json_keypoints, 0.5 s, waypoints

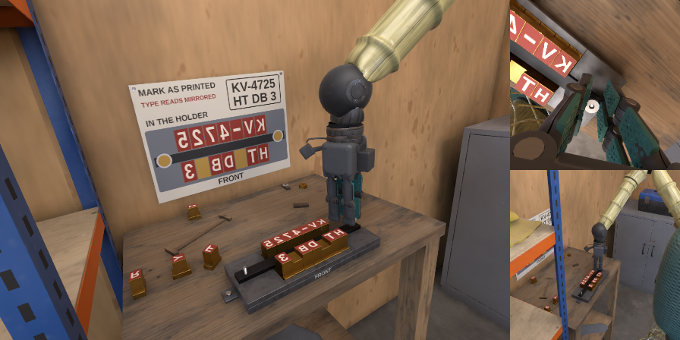R 557 -83 59, 0 0 -100, 42 -91 -1, 18. Base. Camera 210 240 316, 88 -36 -32, -41 -91 -11
{"arm": {"points": [557.7, -83.6, 179.1, 549.3, -65.9, 59.2, 565.1, -100.4, 59.0]}, "base": [0.0, 0.0, 0.000]}

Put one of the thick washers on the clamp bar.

{"arm": {"points": [557.2, -84.7, 176.9, 550.3, -70.2, 57.0, 563.1, -98.1, 56.9]}, "base": [0.1, 0.0, 0.000]}
